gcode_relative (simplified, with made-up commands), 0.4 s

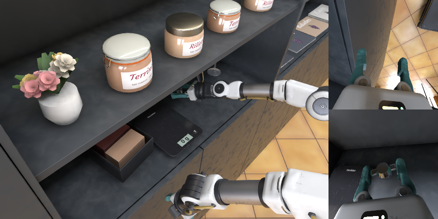R 776 -92 68, 88 25 -40, 27 -96 0, 56. L 456 251 21, 27 -3 -96, -96 11 -27, 72. Camera 250 519 763, 50 -50 -71, -71 -71 0

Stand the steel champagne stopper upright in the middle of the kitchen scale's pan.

T1 G91 G1 X-34.4 Y77.0 Z1.7 A0.0 B0.0 C0.0 S46.1
T2 G91 G1 X0.2 Y0.2 Z-0.1
